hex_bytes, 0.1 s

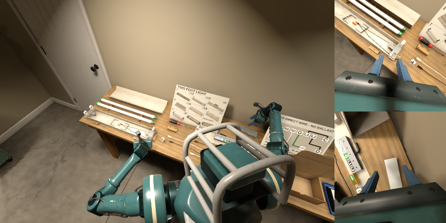R 652 920 700, -28 94 18, 55 0 83, 66. L -144 902 526, -5 67 74, 100 -1 8, 37. Base. Camera 1050, 1 76 65, 100 -1 0

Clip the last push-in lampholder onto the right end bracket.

7C67FB88180080080066D800800800800800800AAE800800800
